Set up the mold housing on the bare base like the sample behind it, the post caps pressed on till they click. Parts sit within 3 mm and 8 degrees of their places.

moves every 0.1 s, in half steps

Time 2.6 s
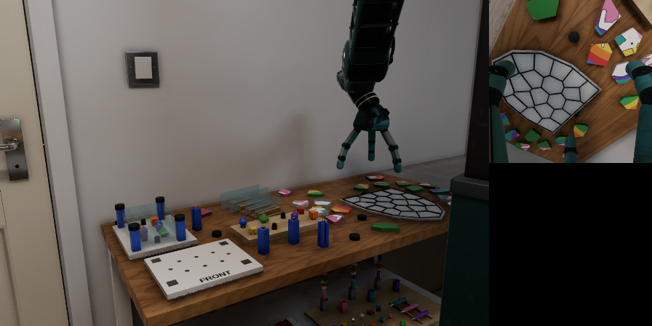C512 R587561507500600500436500577148t500416653i573542653m427542653e566494456

hold
R500494500
R500480500e500482500
R500466500e500464500
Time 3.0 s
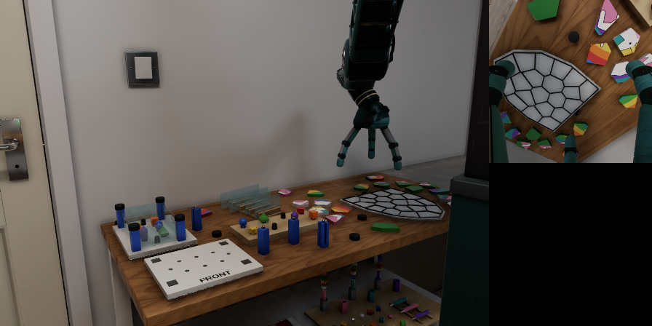C512 R587558507500600500436500577148t500416653i573542653m427542653e566493456

R500458500e500454500
R501466498e500462500
R501482498e500478500
hold
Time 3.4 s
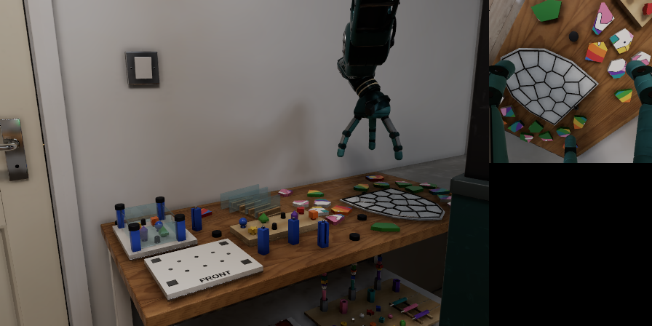C512 R587553507500600500436500577148t500416653i573542653m427542653e566486456

hold
hold
hold
R500500500509494499500t500502500i499499500m501499500
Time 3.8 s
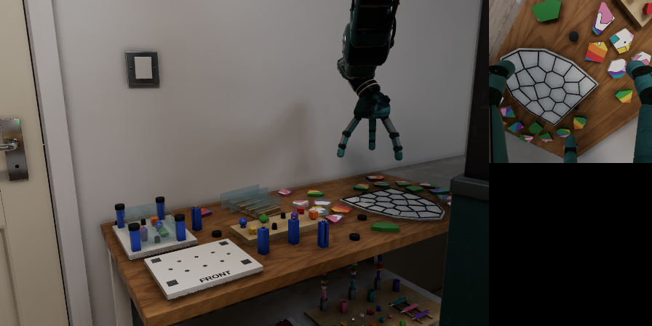C512 R587553507500600500436500577148t500416653i573542653m427542653e566486456

R499498497520486496500t500507500i494497500m506497500
R494490494530480493500t500512500i490494500m510494500
R487478489537480492500t500511500i490494500m510494500
R475480481545492492500t500508500i491495500m509495500
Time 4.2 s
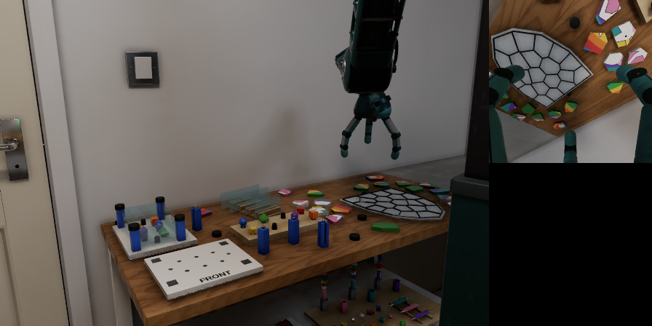C512 R585550507503597523426487566125t500429653i562536653m438536653e563499443

R461488472554510497500t500505500i491495500m509495500
R454498467554526510500t500504500i491495500m509495500
R454504469550536521500t500506500i491495500m509495500
R457508472541542529500t500507500i491495500m509495500
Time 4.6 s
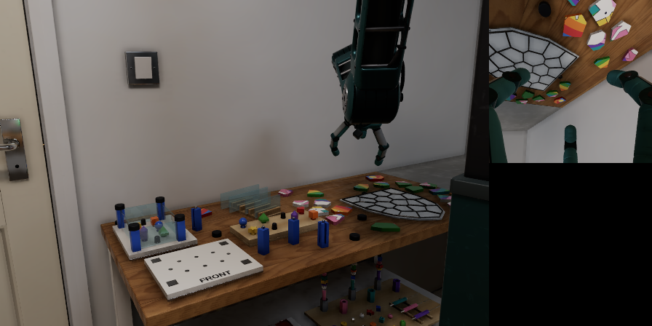C512 R577550502504585552439461569107t500435653i552530653m448530653e559512421

R460510475531546532500t500508500i490494500m510494500
R462508476524546536500t500508500i490494500m510494500
R464508477519548538500t500508500i490494500m510494500
R465506479513548541500t500508500i490494500m510494500
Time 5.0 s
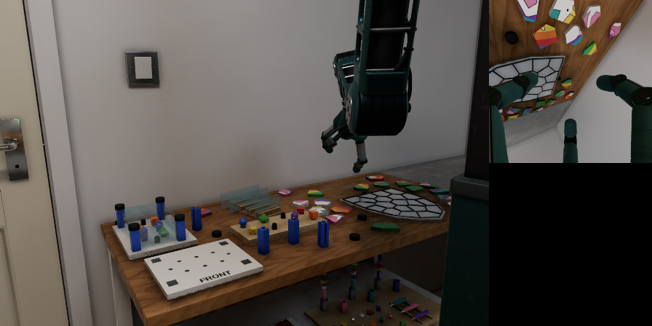C512 R568551496505574567481435574079t500446653i539522653m461522653e558515408

R467506480508548543500t500508500i489494500m511494500
R467506480504548544500t500510500i489494500m511494500
R469506481499550544500t500512500i489493500m511494500
R468506483496550543500t500512500i489493500m511493500
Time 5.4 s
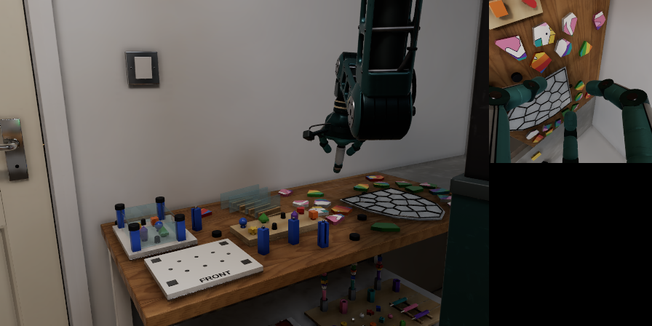C512 R561552492506574567528435571050t500459653i526515653m474515653e558516404

R467506480491548544500t500513499i494497499m507496499
R465506479486546542500t500513499i494497499m506497499
R465504479481546542500t500513500
R460506480475544540500t500502500i496498499m504498499
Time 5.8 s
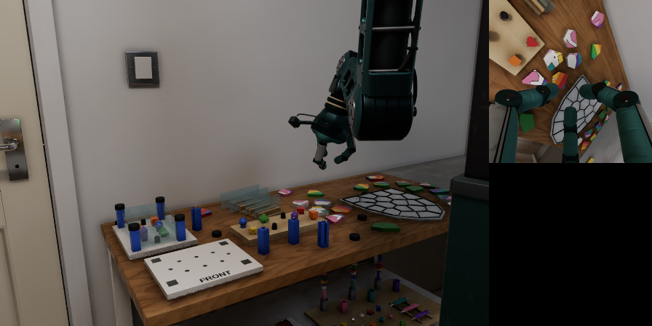C512 R554554488503583556567456560029t500475653i519511652m481511652e558517403

R459506479472544537500t500512494i480489490m520489490
R453508475465542532500t500504500i499500500m501500500
R448508472460542531500t500511496i491495495m509495495
R441508469454538522500t500495503i509505505m491505505
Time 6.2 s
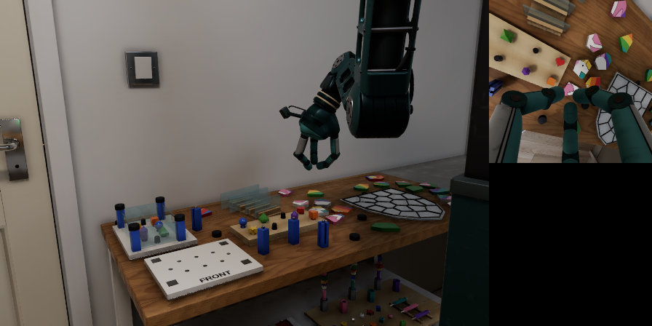C512 R545555483498593537587484546012t500482650i511506649m489506649e558516406

R437510468450536515500t500497502
R432512464452536504500
R430512463456538498500
R432510464472546496500
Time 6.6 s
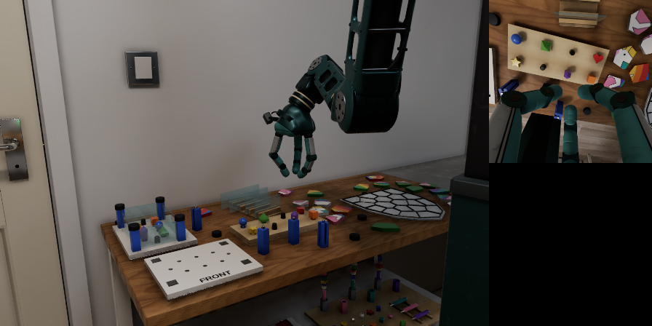C512 R529558474500600502598500520024t500479652i517510653m483510653e555515412

R438510464487558500500
R445514464499560502500
R452518467502556501500
R464526475502540501500
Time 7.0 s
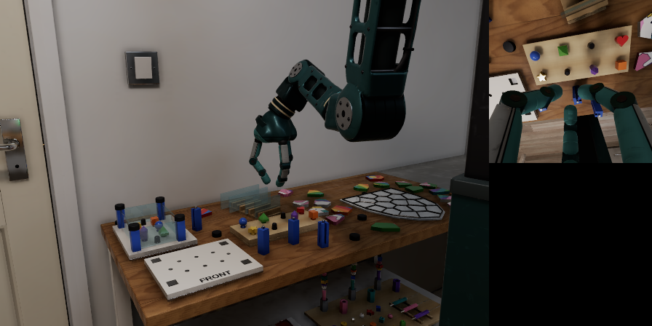C512 R518561467500600500598499480024t500479652i517510653m483510653e554517402

R476532485500522500500
R489526494499508502500
hold
R500502500
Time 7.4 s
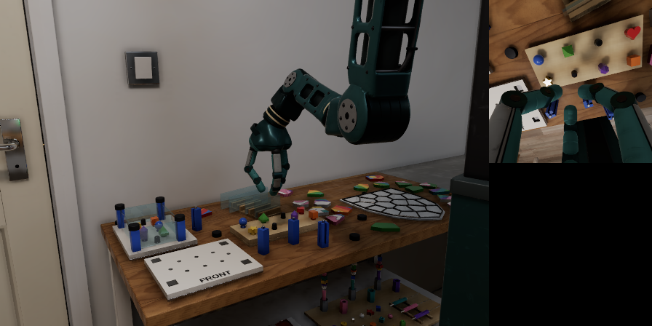C512 R516565466500600500597500474024t500479652i517510653m483510653e554517399

hold
hold
hold
R504516501
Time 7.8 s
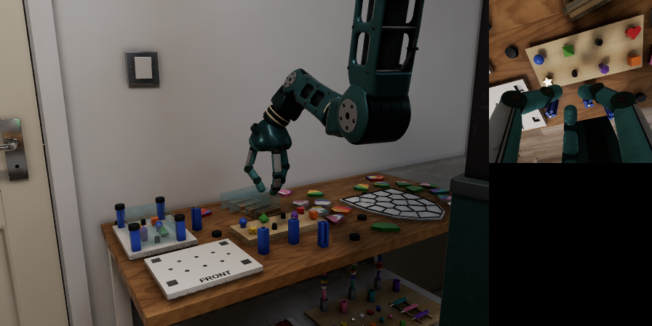C512 R516566465500600500597500474024t500479652i517510653m483510653e554517399

R508534501
R506554500
R503566499501500498500
R500562500
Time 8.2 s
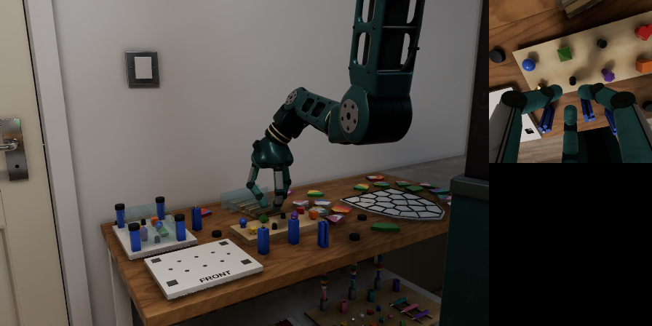C512 R517575466500600500597500474024t500479652i517510653m483510653e554517398

R500546500
R499524502
hold
hold
hold
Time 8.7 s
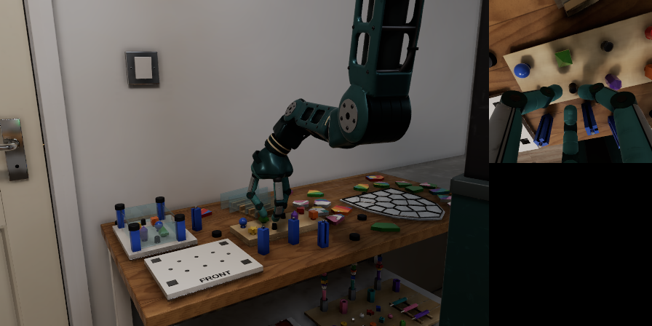C512 R517582466500600500597500474024t500479652i517510653m483510653e554517399

R504502499
R506508500
R504520499
R502528501
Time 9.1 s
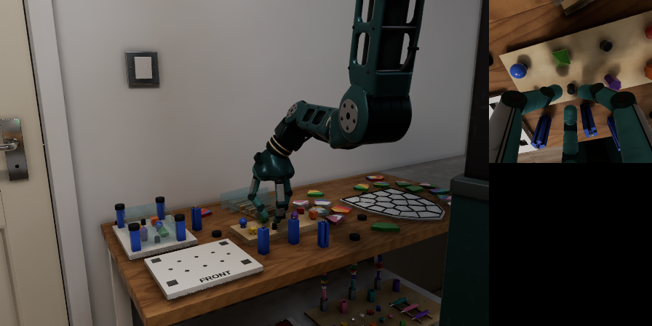C512 R518584466500600500597500474024t500479652i517510653m483510653e554517399

R500526500
R500520500
R500512500
hold
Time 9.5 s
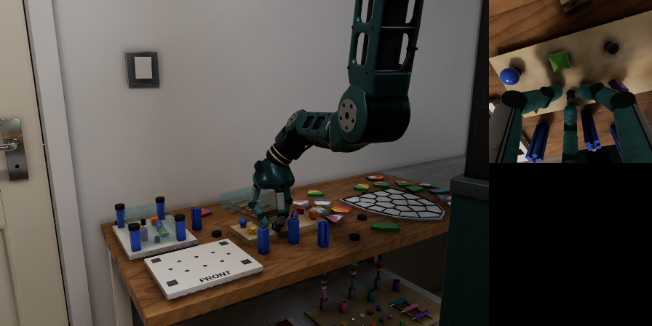C512 R518588466501600500597499474024t500479652i517510653m483510653e554517399

hold
hold
Rt500505500i495497500m505497500
hold
Rt500505500i495497500m505497500
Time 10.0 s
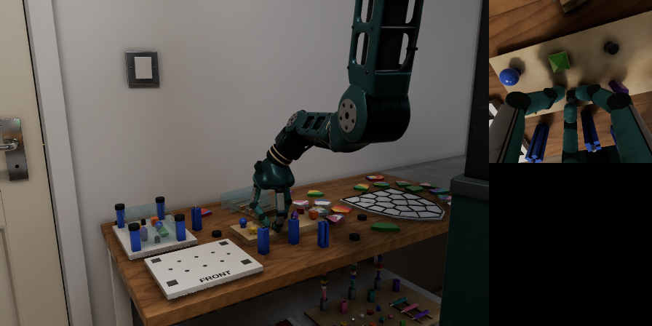C512 R518588466500600500597500474015t500483652i514508653m486508653e554517399

Rt500505500i495497499m505497499
Rt500505500i495497499m505497499
Rt500505500i495497500m505497500
Rt500502499i496498498m504498498
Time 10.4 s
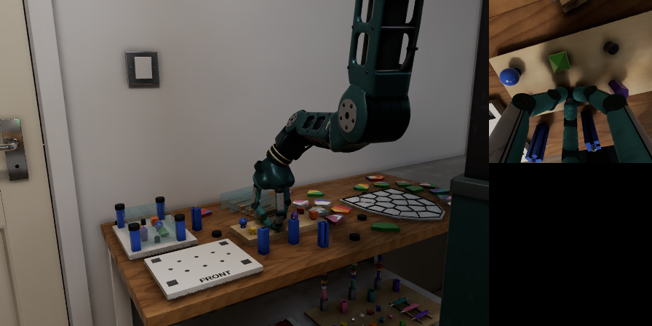C512 R518588466500600500597500474009t500487653i511506653m489506653e554517399

Rt500505497i492496495m508496495
Rt500508495i488493492m512493492
Ri489494493m511494493
R500498500
R500494500
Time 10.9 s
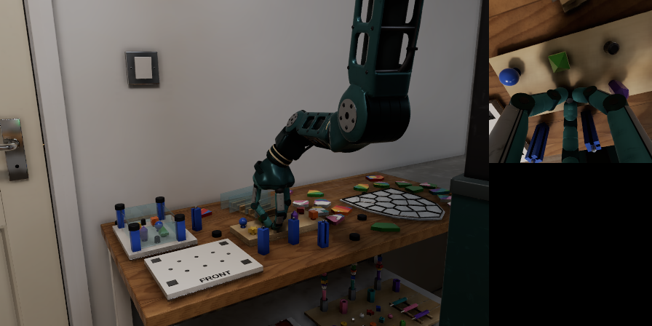C512 R518588466500600500597500474007t500487652i510506652m490506652e554517399

R500488500
R500480500
R493472495499498502500
R486462487499494502500
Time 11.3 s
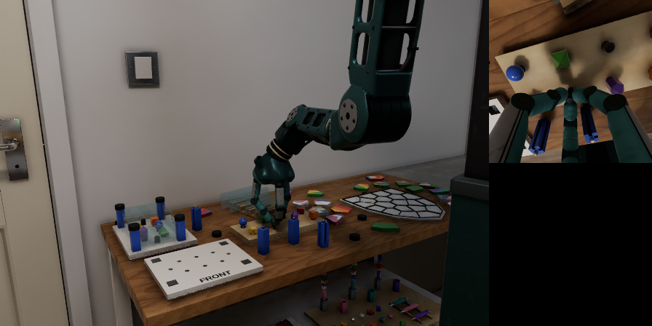C512 R518584465500600500597500475007t500487652i510506652m490506652e554517399

R464462469500486500500
R440474447500476500500
R417488429500466500500
R402496415500460500500
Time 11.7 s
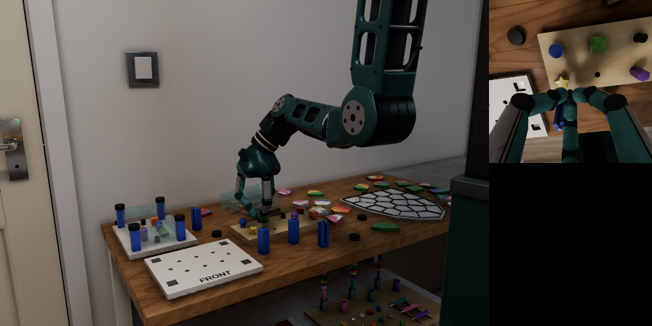C512 R507578456500600500600500490007t500487652i510506652m490506652e554517395

R395500411500456500500
R394500408499456502500
R394500410497456501500
R394500408497456501500
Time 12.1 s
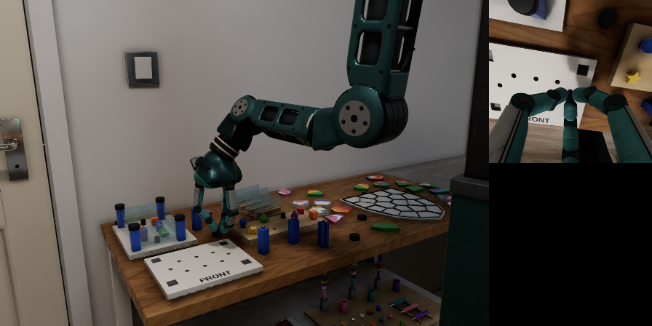C512 R488578439500600501598500517007t500487652i510506652m490506652e551517396

R397502413499458502500
R405504420499462502500
R424512438499470502500
R451526460499480502500
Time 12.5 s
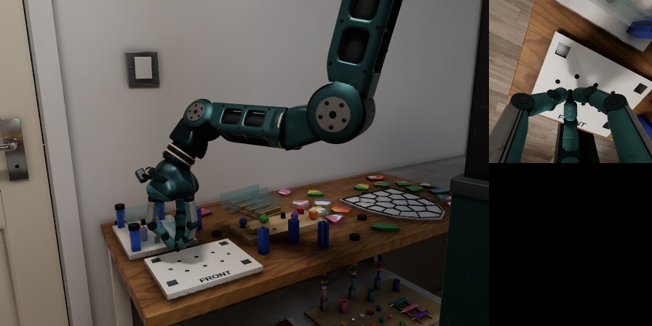C512 R468579422501600501590499544007t500487652i510506652m490506652e540515399

R476530479
R492518493
hold
R499498502
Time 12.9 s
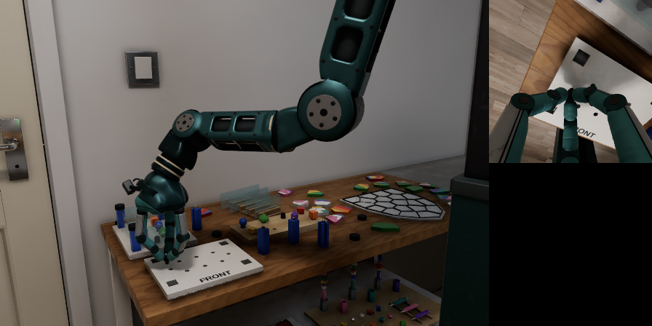C512 R463584418500600501587500550007t500487652i510506652m490506652e538515399

hold
hold
R500502500
R503504499498498499500
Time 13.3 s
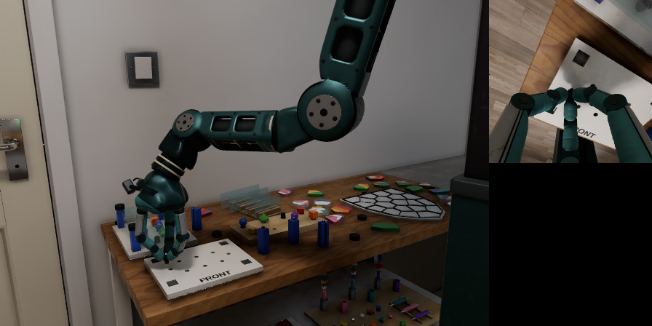C512 R463583418500600501587500550007t500487652i510506652m490506652e538515399

R504508499
R504510499
R504512499500498500500
R505512498
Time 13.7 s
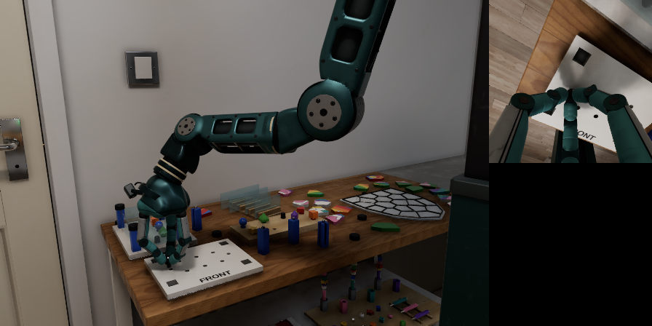C512 R464586418500600500586500551007t500487652i510506652m490506652e538515399

R503512499
R500512500
R498510499
R498506499
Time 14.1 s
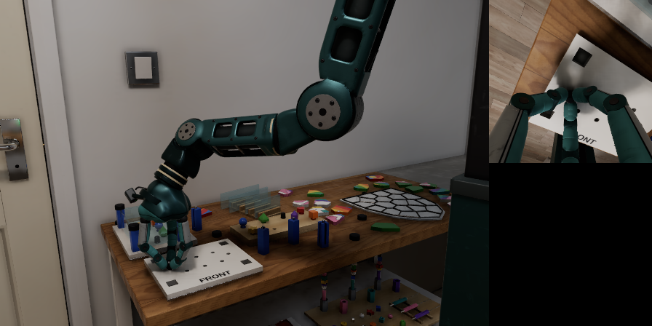C512 R464588418500600500586500551007t500487652i510506652m490506652e537515399

hold
hold
R500504500t500506497i493495496m507495496
R500506500t500502499i497498499m503498499
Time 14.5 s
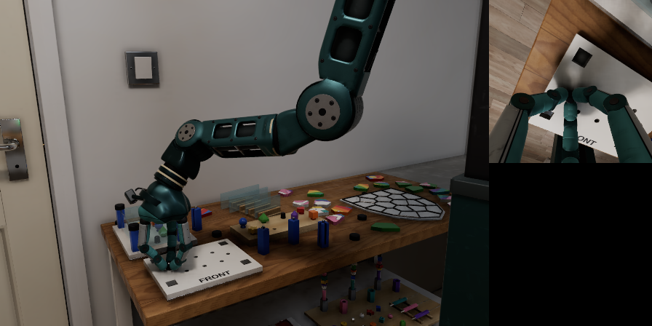C512 R464589418500600500586500551008t500487652i510506652m490506652e537515399

Rt500499500i501500500m499500500
Rt500499500
Rt500498500i501501500m499501500
R500498500t500498500i502501500m498501500
R500492500t500494500i506503500m494503500
